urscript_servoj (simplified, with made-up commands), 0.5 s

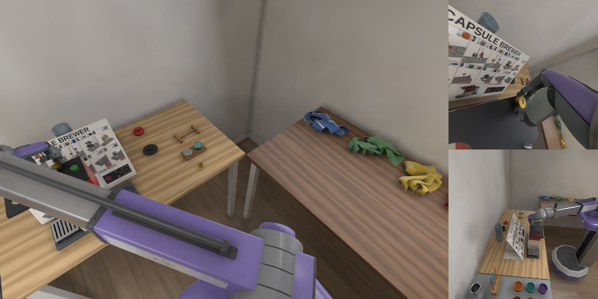R joints -39 95 297 -45 -103 68, 710 366 304, -17 -30 -94, 74 -67 8, 19, tips 14 30 121, 25 63 123, 6 64 123, -8 28 64, -17 31 57. Torso joints 717. Base. Camera 22 130 894, 55 -36 -75, -55 -84 0
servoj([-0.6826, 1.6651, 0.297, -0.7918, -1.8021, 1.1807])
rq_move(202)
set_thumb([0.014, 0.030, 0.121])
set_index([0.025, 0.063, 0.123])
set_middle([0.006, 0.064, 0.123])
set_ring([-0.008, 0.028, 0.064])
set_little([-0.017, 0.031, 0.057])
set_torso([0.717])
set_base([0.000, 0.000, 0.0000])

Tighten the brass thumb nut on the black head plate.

servoj([-0.6880, 1.6710, 0.251, -0.7871, -1.5715, 0.9386])
rq_move(194)
set_thumb([0.014, 0.029, 0.121])
set_index([0.025, 0.065, 0.123])
set_middle([0.006, 0.065, 0.122])
set_base([0.000, 0.000, 0.0002])
